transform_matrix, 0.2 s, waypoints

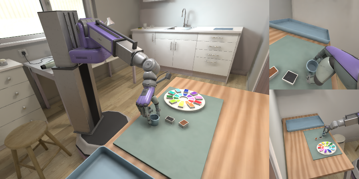R 540 -486 840, 35 -20 -92, -50 -87 0, 27, tips 15 15 122, 15 78 123, 6 37 87, -9 31 78, -19 32 70. Base. Camera 587 -959 1245, -22 85 -48, 97 22 -6
matrix: 0.795 -0.496 0.350 0.540 -0.456 -0.868 -0.197 -0.486 0.401 -0.003 -0.916 0.840; gripper: 0.027; thumb: 0.015 0.015 0.122; index: 0.015 0.078 0.123; middle: 0.006 0.037 0.087; ring: -0.009 0.031 0.078; little: -0.019 0.032 0.070
base: 0.000 0.000 0.000

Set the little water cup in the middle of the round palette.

matrix: 0.795 -0.496 0.349 0.540 -0.456 -0.868 -0.196 -0.486 0.400 -0.003 -0.916 0.840; gripper: 0.014; thumb: 0.015 0.024 0.122; index: 0.015 0.070 0.123; middle: 0.006 0.036 0.086; ring: -0.008 0.031 0.077; little: -0.018 0.033 0.071
